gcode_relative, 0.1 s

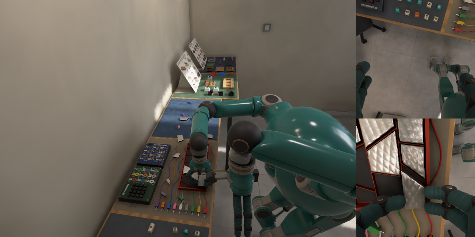R 460 88 28, -3 0 -100, -99 13 3, 23, tips 0 -22 129, 12 18 131, -12 19 130. L 368 378 266, 0 0 -100, 0 -100 0, 126, tips 0 75 145, 12 -74 147, -12 -74 147. Base. Camera 468 758 786, 9 -85 -52, -100 -5 -8

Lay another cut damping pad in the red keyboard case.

T1 G91 G1 X-0.8 Y-0.4 Z-3.3 A0.0 B0.0 C0.5 S8.3
